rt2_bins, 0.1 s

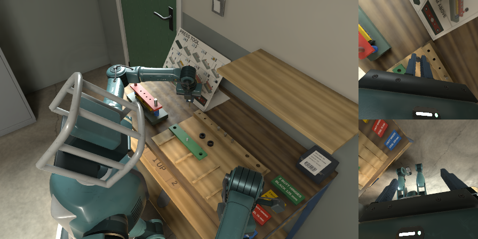R 375 -181 337, 0 0 -100, 0 -100 0, 110. L 392 537 148, 11 32 -94, 95 -32 1, 12. Base. Camera 194 -481 1055, 10 70 -71, 99 -14 0

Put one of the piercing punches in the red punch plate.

0 128 128 128 128 128 128 0 113 139 130 128 127 137 255 128 128 128
